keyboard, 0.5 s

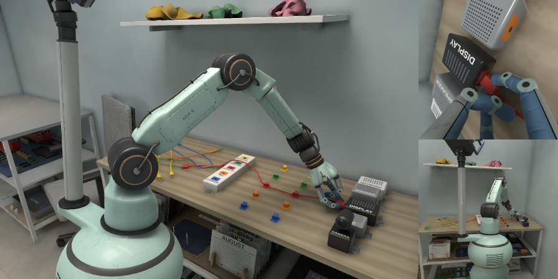R 424 589 858, 51 80 -31, -61 59 52, 25, tips 0 28 102, 13 6 144, -17 5 146. Base. Camera 622, -1 37 93, 100 3 0

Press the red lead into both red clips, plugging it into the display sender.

> s2 q5 x15
